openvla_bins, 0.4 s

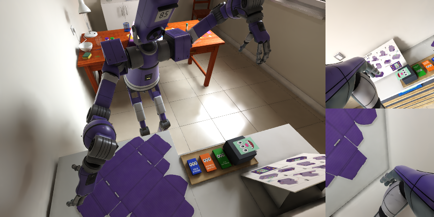R -329 281 585, -83 27 48, 19 96 -22, 96, tips 15 -12 123, 21 106 124, 4 106 125, -13 107 122. L 408 -249 729, 1 66 75, -42 -68 61, 96, tips 15 12 123, 21 -106 124, 4 -106 125, -13 -107 122. Base. Camera 1644, -1 -67 -75

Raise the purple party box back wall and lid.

117 137 159 181 145 70 255 128 128 128 128 128 128 128 128 128 128 128 128 128 128 128 128 128 128 255 128 128 128 128 128 128 128 128 128 128 128 128 128 128 128
